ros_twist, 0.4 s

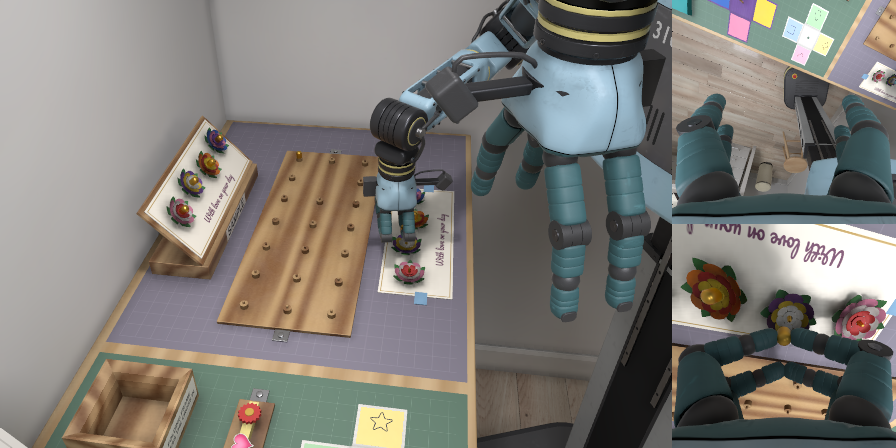R 280 -282 22, 0 0 -100, 16 99 0, 8, tips 19 -12 109, 19 12 109, -19 6 108, -19 -6 108. L 329 220 440, 0 0 -100, 0 -100 0, 112, tips 19 66 131, 19 -66 131, -19 -66 131, -19 66 131. Base. Camera 534 523 715, -15 -77 -62, -98 20 -2

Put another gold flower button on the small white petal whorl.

right_twist: {linear: {x: -0.002, y: 0.003, z: -0.005}, angular: {x: 0.00, y: 0.00, z: 0.00}}
right_gripper: {position: 0.000}
right_thumb: {thumb_x: 0.000, thumb_y: 0.000, thumb_z: 0.000}
right_index: {index_x: 0.000, index_y: -0.002, index_z: -0.003}
right_middle: {middle_x: 0.000, middle_y: 0.000, middle_z: 0.000}
right_ring: {ring_x: 0.000, ring_y: 0.000, ring_z: 0.000}
left_twist: {linear: {x: 0.000, y: 0.000, z: 0.000}, angular: {x: 0.00, y: 0.00, z: 0.00}}
left_gripper: {position: 0.112}
left_thumb: {thumb_x: 0.000, thumb_y: 0.000, thumb_z: 0.000}
left_index: {index_x: 0.000, index_y: 0.000, index_z: 0.000}
left_middle: {middle_x: 0.000, middle_y: 0.000, middle_z: 0.000}
left_ring: {ring_x: 0.000, ring_y: 0.000, ring_z: 0.000}
cmd_vel: {linear: {x: 0.000, y: 0.000}, angular: {z: 0.000}}
